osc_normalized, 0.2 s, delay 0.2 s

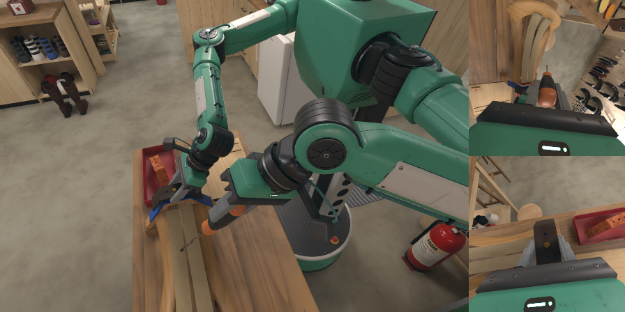R 655 229 215, 64 0 -77, 0 -100 0, 46. L 551 459 429, 59 -13 -80, 81 13 58, 29. Base. Camera 583 676 798, -16 -67 -73, -96 26 -3

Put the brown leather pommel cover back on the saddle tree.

[-0.002, -0.001, -0.022, 0.000, 0.000, 0.000, 0.40, 0.000, 0.000, 0.000, 0.000, 0.000, 0.000, 0.75, 0.000, 0.000, 0.000]
